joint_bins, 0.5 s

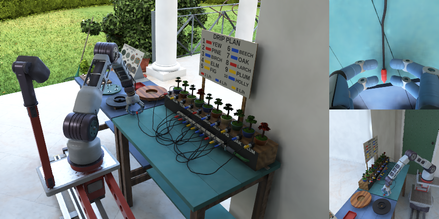R joints 47 48 92 -19 36 -99, 678 -500 17, -8 -20 -98, 39 90 -21, 20, tips 18 -18 130, 18 18 130, -18 19 130, -18 -19 130. Torso joints 408. Base. Camera -831 299 915, 73 -50 -46, -56 -83 0

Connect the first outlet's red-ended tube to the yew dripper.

129 134 127 126 124 129 39 128 129 128 128 127 128 128 128 128 128 130 128 128 128 128 128
